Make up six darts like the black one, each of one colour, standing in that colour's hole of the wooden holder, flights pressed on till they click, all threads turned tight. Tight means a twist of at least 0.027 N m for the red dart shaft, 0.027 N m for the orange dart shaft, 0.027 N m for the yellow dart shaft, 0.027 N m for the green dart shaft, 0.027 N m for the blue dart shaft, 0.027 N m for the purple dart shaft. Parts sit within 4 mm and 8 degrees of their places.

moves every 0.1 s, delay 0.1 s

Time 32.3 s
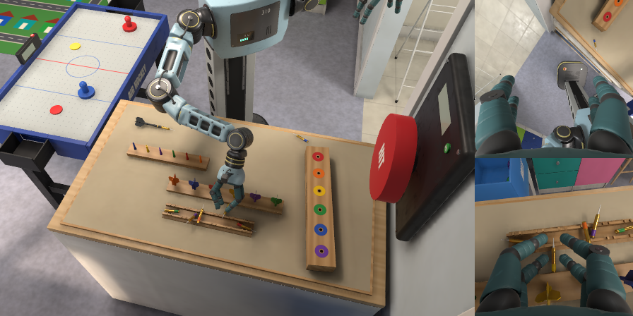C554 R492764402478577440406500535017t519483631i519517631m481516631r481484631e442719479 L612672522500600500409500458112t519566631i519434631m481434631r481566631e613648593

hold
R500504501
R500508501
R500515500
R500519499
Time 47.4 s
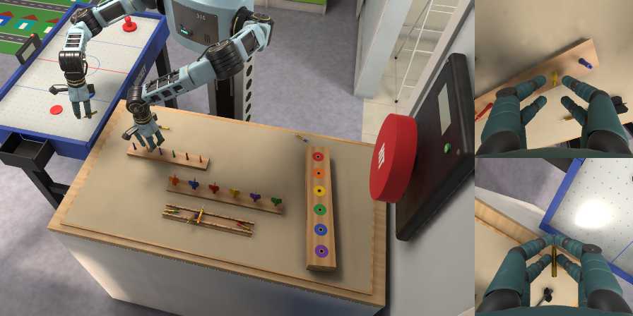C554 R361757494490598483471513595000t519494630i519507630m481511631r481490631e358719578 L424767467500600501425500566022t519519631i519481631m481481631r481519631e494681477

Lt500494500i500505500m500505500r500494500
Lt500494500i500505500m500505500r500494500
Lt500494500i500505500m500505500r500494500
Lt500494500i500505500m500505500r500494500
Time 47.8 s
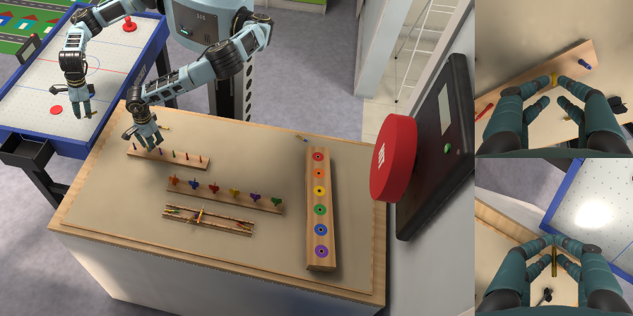C554 R361757494490598483471513595000t519494630i519507630m481511631r481490631e358719578 L424767467500600501425500566009t519512631i519487631m481487631r481512631e494681477

Lt500494500i500505500m500505500r500494500
Lt500499500i500501500m500505500r500495500
Lm500505500
Lt500495498i500507497m500505498r500495498
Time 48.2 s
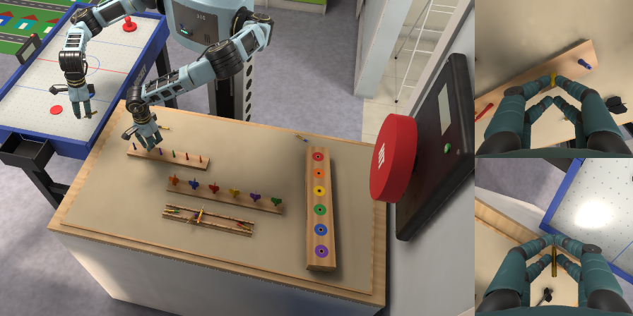C554 R361757494490598483471513595000t519494630i519507630m481511631r481490631e358719578 L424767467500600501425500566004t519509632i519488632m481492631r481506632e494681477

Lt500488495i500516493m500512493r500487493
Lt500484492i500523488m500519488r500479487
L502495501t500484492i500524487m500520488r500478487
L502485501i500524487
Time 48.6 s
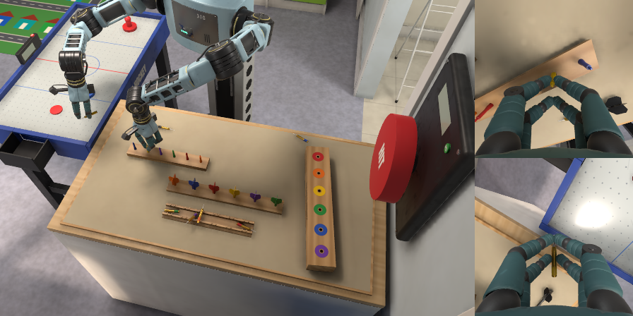C554 R361757494490598483471513595000t519494630i519507630m481511631r481490631e358719578 L424767467500600501425500566000t519506631i519490631m481494630r481504631e494681477

L504480502
L507481504t500490495i500518491m500513493r500486492
L514484508t500494498i500512495m500508497r500491496
L523484513
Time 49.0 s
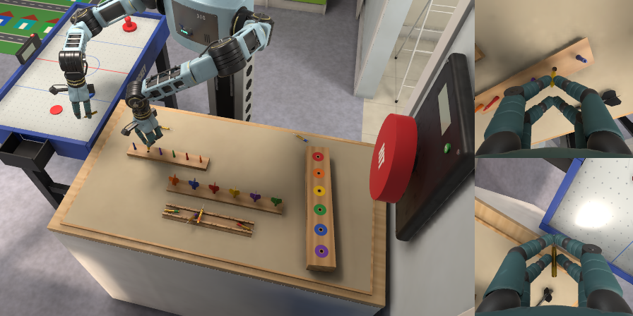C554 R361757494490598483471513595000t519494630i519507630m481511631r481490631e358719578 L425761467500600501425500566000t519506631i519490631m481494630r481504631e496678477

L527486516t500493497
L527488517t500491496i500514494m500511495r500488494
L520492513t500489494i500517492m500513493r500486492
L512495508t500488494i500519491m500515492r500484491
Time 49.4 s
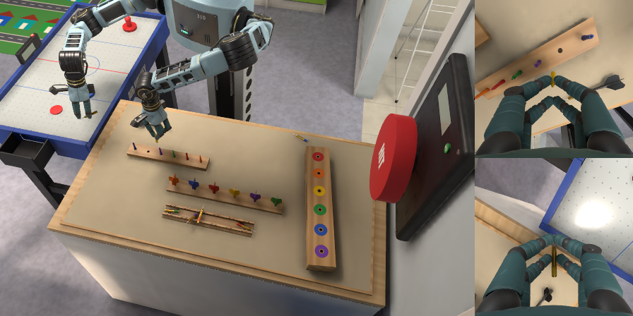C554 R361757494490598483471513595000t519494630i519507630m481511631r481490631e358719578 L433757472500600500425500566001t519507631i519490631m481493631r481505631e504673476

L505498503t500490495i500517492m500513493r500486492
Lt500493497i500512495m500508496r500491496
hold
Lm500509496
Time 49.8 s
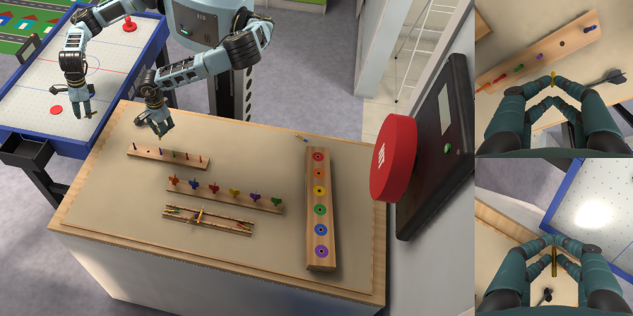C554 R361757494490598483471513595000t519494630i519507630m481511631r481490631e358719578 L435756473500600501425500566001t519507631i519490631m481493630r481505631e506672476

B500500501
B500501507
B500502514
B500503515
hold
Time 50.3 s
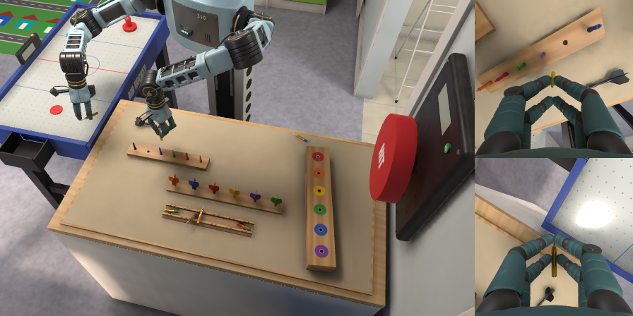C554 R363757492490598483469513594000t519494630i519507630m481511631r481490631e358719575 L437756472500600501424500565001t519507631i519490631m481493630r481505631e509672476

hold
hold
hold
hold
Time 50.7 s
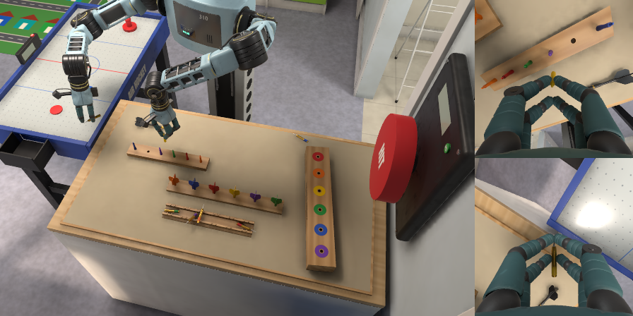C554 R365757489490598483468513594000t519494630i519507630m481511631r481490631e359719573 L440756471500600501423499564001t519507631i519490631m481493630r481505631e511672476

R503499500
R511499502497504496500
R522500504494509491500
R540501507488516483500
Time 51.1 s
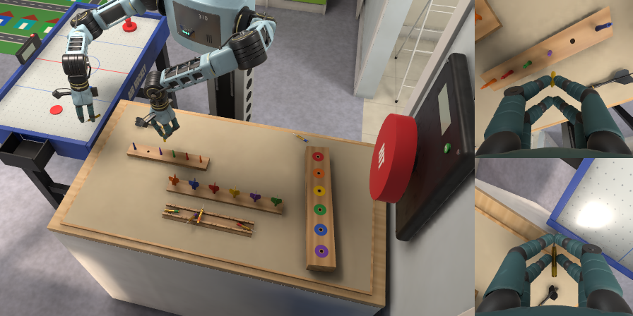C554 R366757490491598482469514594000t519494630i519507630m481511631r481490631e359719573 L440756471500600501423500564001t519507631i519490631m481493630r481505631e511672477

R557502509484522475500
R571504511483527468500
R579505511483528462500
R583506511486528459500
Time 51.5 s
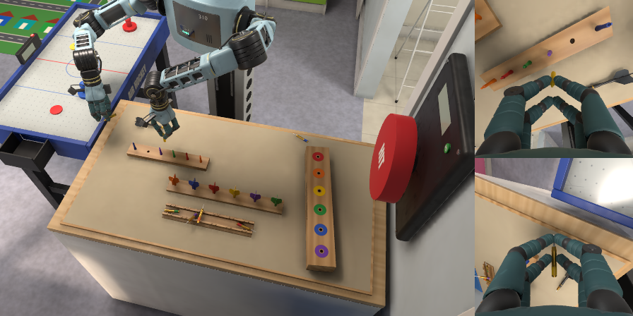C554 R382758491509594466497534594000t519494630i519507630m481511631r481490631e358725582 L440756471500600501423500564001t519507631i519490631m481493630r481505631e511672477

R585506510488526456500
R587506510491524454500
R588506509493522452500
R586505508495519452500
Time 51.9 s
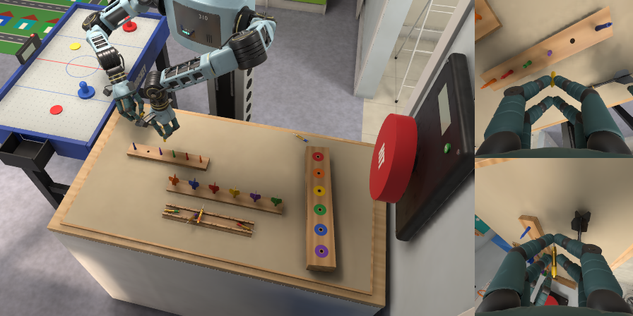C554 R411760494536575445544538581000t519494630i519507630m481511631r481490631e362735593 L440756471500600501423500564001t519507631i519490631m481493630r481505631e511672476

R582504507496515454500
R567503505498511462500
R549502504499507472500
R528501503500504483500
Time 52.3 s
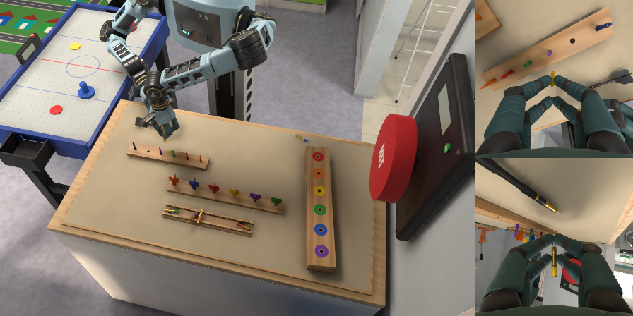C554 R439761495557547433572511568000t519494630i519507630m481511631r481490631e374749599 L440756471500600501423500564001t519507631i519490631m481493630r481505631e510672476

R513500502
hold
hold
hold
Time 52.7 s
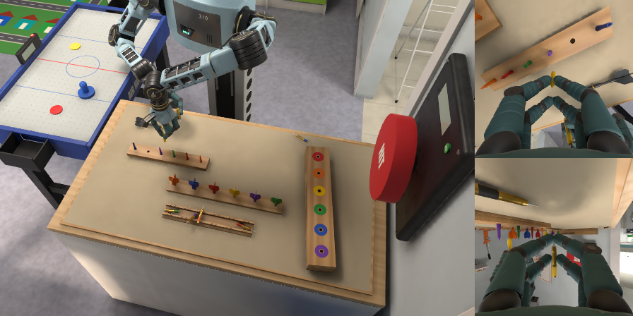C554 R446762496561538430575500566000t519494630i519507630m481511631r481490631e379753601 L440756471500600501423500564001t519507631i519490631m481493630r481505631e510672476

hold
hold
R502500500
hold
Lt500493497i500513494
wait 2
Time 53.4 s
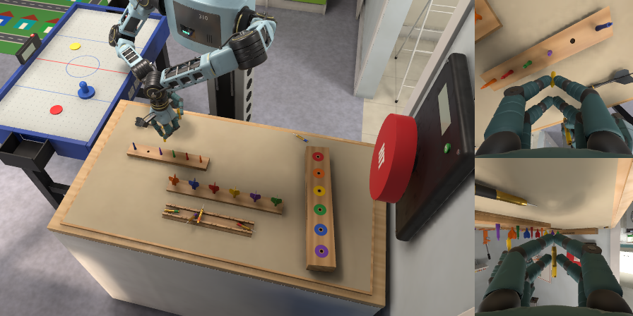C554 R447762496561538430575500566000t519494630i519507630m481511631r481490631e379754601 L440756471500600501423500564001t519507631i519490631m481493630r481505631e510672476

L502491505500499500500
L504481510500498499500
L508466521499496499500
L512456531498494498500
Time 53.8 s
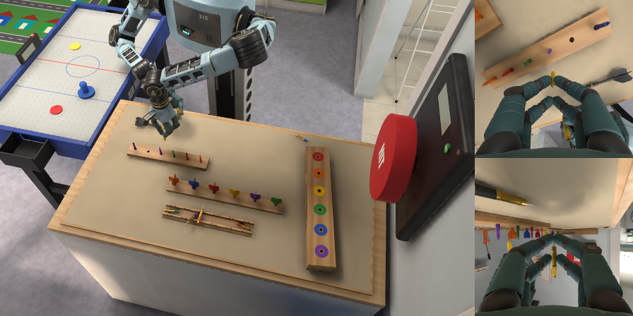C554 R447762495561538430575500566000t519494630i519507630m481511631r481490631e379754601 L440753473500600501422500563001t519507631i519490631m481493630r481505631e511670477

L515452543498491497500t500492497i500515493m500511495r500489494e513467517
L518457551498489496500t500490496i500518492m500513494r500486493e511466520
L519472553498488496500t500489495i500520490m500516492r500484491
L518488549498489496500t500487494i500521489m500518491r500482490
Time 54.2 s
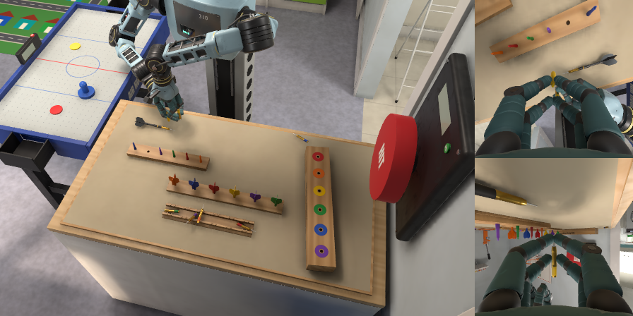C554 R447762496561538430575500566000t519494630i519507630m481511631r481490631e379753601 L445739485502600498417503556001t519507631i519490631m481493630r481504631e516660482

L514501536499492497500t500486493i500523488m500519490r500481489
L509507522t500485493i500524487m500520489r500480488
L505506511500498499500
Lt500489495i500517491m500514493r500486492
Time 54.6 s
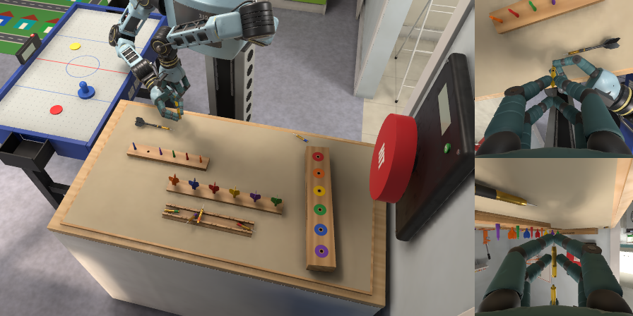C554 R447762496561538430575500566000t519494630i519507630m481511631r481490631e379753601 L450737498506600496412507547000t519507631i519491631m481494630r481504631e516655486

Lt500493497i500512495m500508496r500491496
hold
L501500501
hold
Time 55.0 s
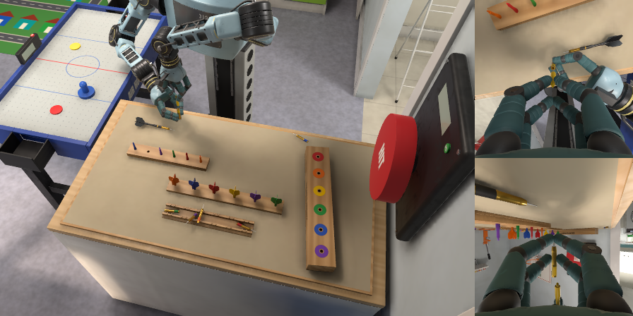C554 R447762496561538430575500566000t519494630i519507630m481511631r481490631e379753601 L450737499506600496412508546001t519507631i519490631m481493630r481505631e516655486

hold
L501501500
L500501499
L500503498501500501500
L500504496
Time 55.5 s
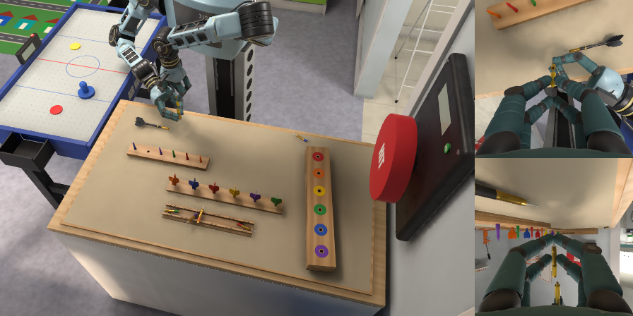C554 R447762496561538430575500566000t519494630i519507630m481511631r481490631e379753601 L450738499507600496412508546001t519507631i519490631m481493630r481505631e516655486

L501504496501499501500
L501503497501499501500
hold
hold
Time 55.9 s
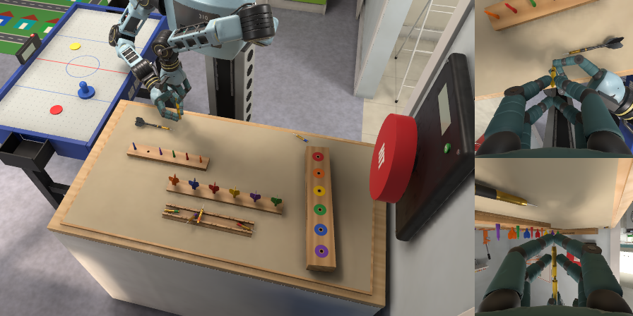C554 R447762495561538430575500566000t519494630i519507630m481511631r481490631e379753601 L450739498506600498411506546001t519507631i519490631m481493630r481505631e517656485

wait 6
L500500500501499500500
L500501500
L500502500
L500502500
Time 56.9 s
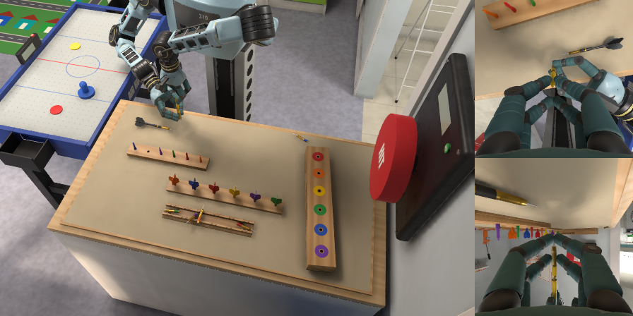C554 R447762496561538430575500566000t519494630i519507630m481511631r481490631e379753601 L450739497505600499411505545001t519507631i519490631m481493630r481505631e517656485

L501502500500503500500
L504501499501523499500
L507500497502546498500e506510492
L508500495502563498500e508514490
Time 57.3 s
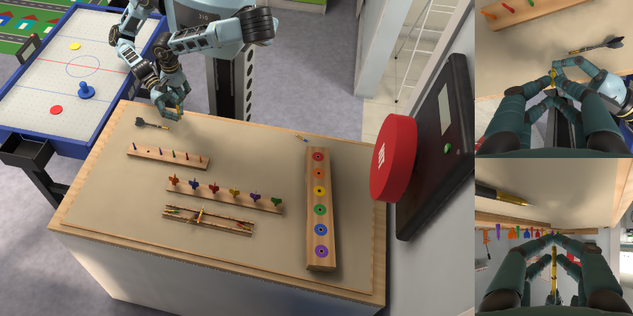C554 R446762496561538430575500566000t519494630i519507630m481511631r481490631e379753601 L450740497506600499414505551001t519507631i519490631m481493630r481505631e517657484

L507500493502569498500t500492496i500515493m500511495r500488494e508515489
L505500493502571498500t500490496i500517492m500513494r500486493e508516489
L504499492502571498500t500489495i500520490m500515492r500484491e507516489
L502499491502571498500t500487494i500521489m500517491r500482490e506516490
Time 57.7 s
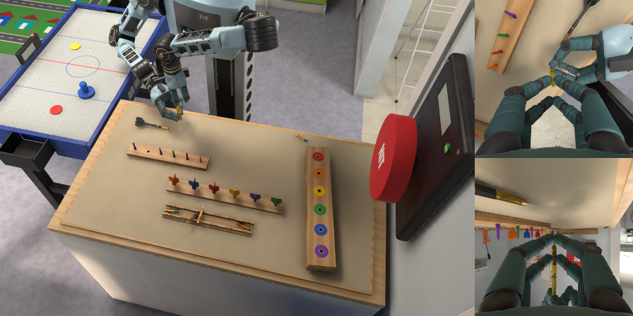C554 R447762495561538430575500566000t519494630i519507630m481509630r481492630e379754601 L452740495506600497474505596000t519507631i519490631m481493630r481504631e519662480

L500499491502571498500t500486492i500523487m500519489r500481488e505515491
L497500491502571498500t500485492i500523487m500520489r500480488e503515492
L495500492502571498500e501515493
L494500494502571498500e500515493
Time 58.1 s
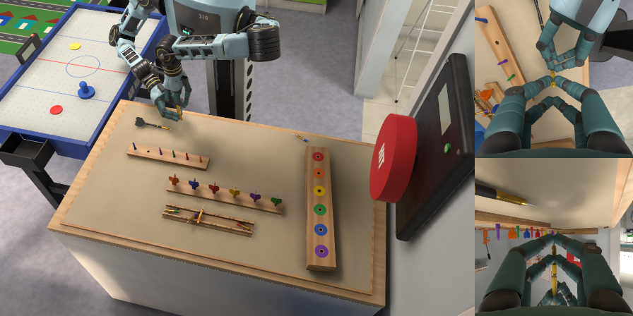C554 R447762496561538430575500566000t519494630i519507630m481507630r481493630e379753601 L452740491505600494555502584000t519507631i519491631m481493630r481504630e521667477

L493499495502571498500e499513494
L492499497502571498500e497513494
L491500499502571498500e496512495
L491500501502572498500e495513495
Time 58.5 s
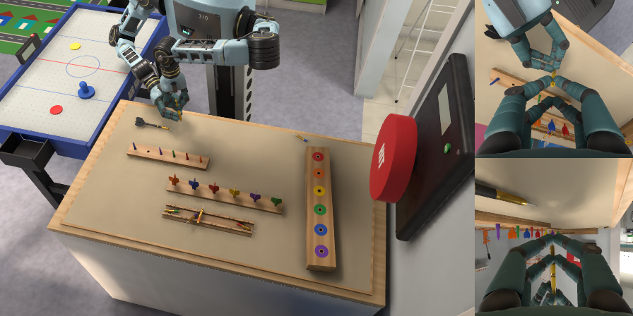C554 R447762495561538430575500566000t519494630i519507630m481507630r481493630e379753601 L449740489502600494599499515000t519506631i519491631m481493630r481504630e521672475

L491500503502572498500e494512496
L492500505502571498500e494511496
L493500507502571499500e494511497
L494500509502571499500e494511497
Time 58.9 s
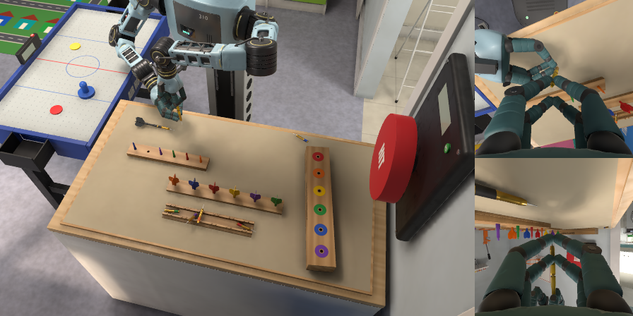C554 R447762496561538430575500566000t519494630i519507630m481507630r481493630e379754601 L446740490500600496577497436000t519506631i519491631m481493630r481504630e519676473

L496500510502571498500e494511497
L498500510502571498500e494511497
L500500511502571498500e494509498
L502500511502572498500e496509498
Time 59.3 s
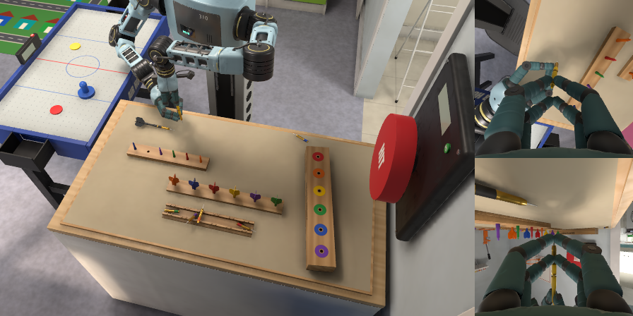C554 R447762496561538430575500566000t519494630i519507630m481507630r481494630e379754601 L444740493500600498503498400000t519506631i519491631m481493630r481504630e517680472

Ri500496499 L504500510502572498500e497509498
L506500509502571498500e499509498
L507500508503571498500e499509498
L509499506502571498500e502507498
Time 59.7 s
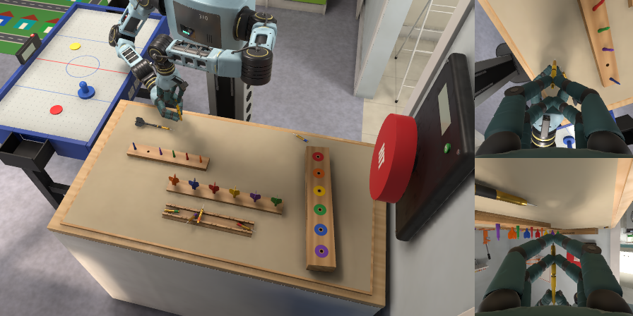C554 R447762496561538430575500566000t519494630i519507631m481507630r481493630e379754601 L445741496502600500427501431000t519506631i519491631m481493630r481504630e516683472

L509499504502568498500e502507498
L507500503501548499500
L504500502
L502500501501508500500
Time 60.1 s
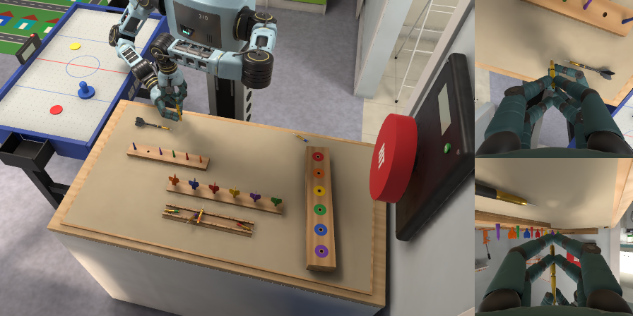C554 R447762496561538430575500566000t519493630i519507631m481507630r481493630e379754601 L448740497504600500400504502000t519506631i519491631m481493630r481504630e517685471

Lt500490496i500517491m500514493r500486492
Lt500494498i500512495m500508497r500492496
L501499501500500500500
Lm500509496
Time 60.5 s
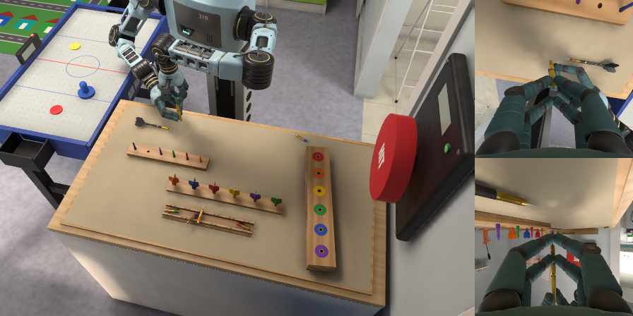C554 R447762496561538430575500566000t519493630i519507631m481507630r481493630e379754601 L448741497505600501401505509000t519507631i519491631m481493630r481504630e517685471

Lt500492497
Rt500501500i500499499m500501500r500499500
Rt500495501i500504500m500505501r500495501
Rt500491500i500509500m500509501r500491501
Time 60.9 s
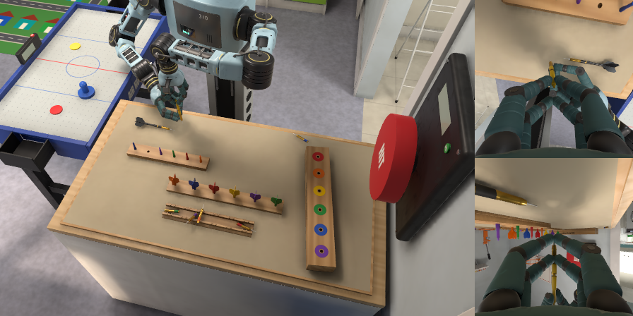C554 R447762496561538430575500566000t519493631i519507631m481508630r481493630e379754601 L448740498505600500401505509001t519507632i519491631m481493631r481505631e517685471

Rt500491500i500509500m500508501r500491501
hold
hold
hold
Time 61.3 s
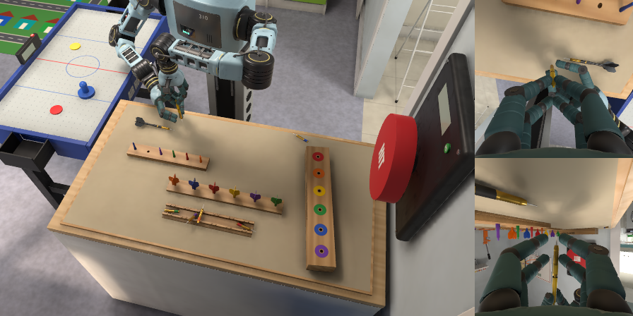C554 R447762496561538430575500566015t519484631i519515631m481516631r481484631e379754601 L448740498505600500401505509001t519507632i519491631m481493631r481505631e517685471

hold
hold
hold
R499500502
R497501504
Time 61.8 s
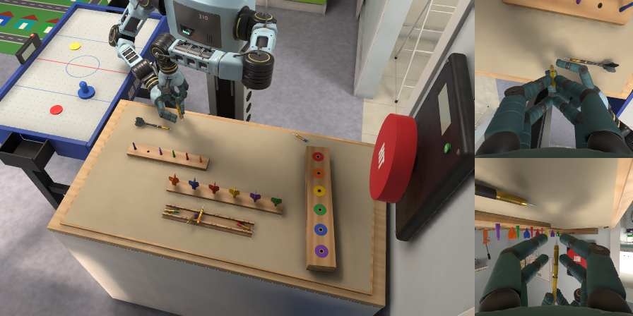C554 R447762496561538430575500566017t519484631i519516631m481516631r481483631e379754601 L448740498505600500401505509001t519507632i519491631m481493631r481505631e517685471

R494501507499500501500
R492500508499499503500
R492500507499499504500
R494499505500499504500
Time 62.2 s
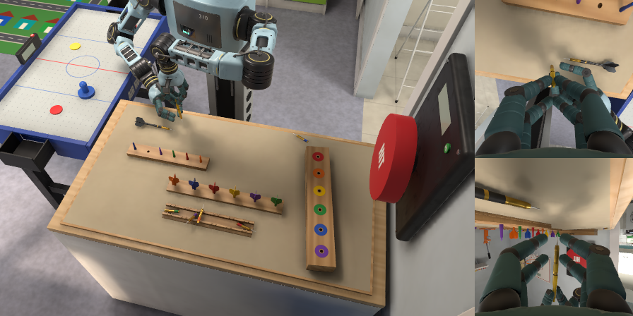C554 R444762497560539430575502566017t519484631i519516631m481516631r481483631e377752603 L448740498505600500401505509001t519507632i519491631m481493631r481505631e517685471

R496499502500499503500
R499499501 Li501512495
hold
Li501512495
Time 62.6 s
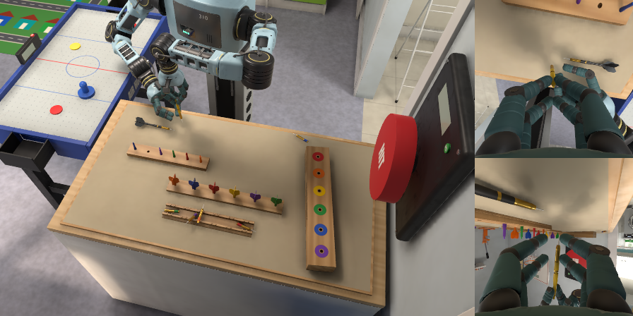C554 R443762498560541431574504567017t519484631i519516631m481516631r481483631e376750604 L448740498505600500401505509001t519507632i519491631m481493631r481505631e517685471

Li501512495
Li501512495
Li501512495
Li501512495
Li501512495
Li502512495
Li502512495
Li502512495
R501499501502500500500 Li502512495
R503498501505501500500 Li502512495
R506496501509503501500 Li502512495
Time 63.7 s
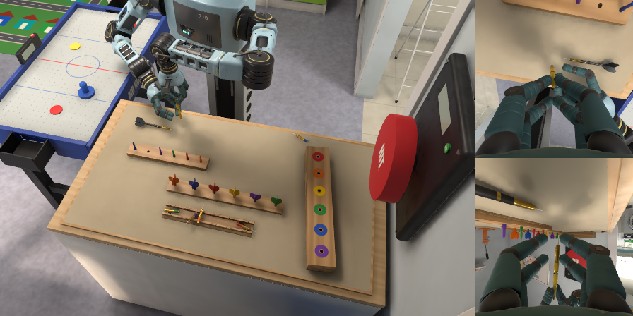C554 R443762498560542431574503567017t519484631i519516631m481516631r481483631e376751604 L448740498505600500401505509001t519507632i519490631m481493631r481505631e517685471

R510495498512504501500 Li502512495
R512495496511503501500 Li502512495
R511496495507502501500 Lt499492496i502512495
R508498495 Li502512495
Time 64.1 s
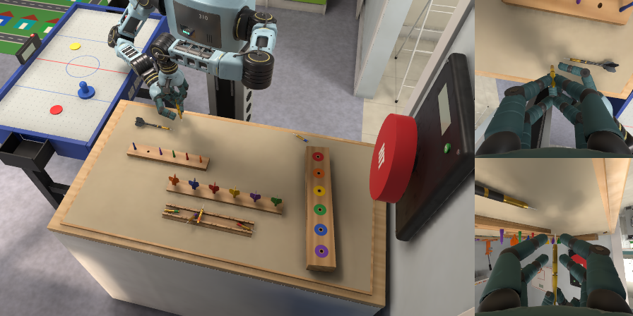C554 R446761497557550435577496564017t519484631i519516631m481516631r481483631e379753599 L448740498505600500401505509001t519507632i519490631m481493631r481505631e517685471

Li502512495
Li502512495
Li502512495
Li502512495
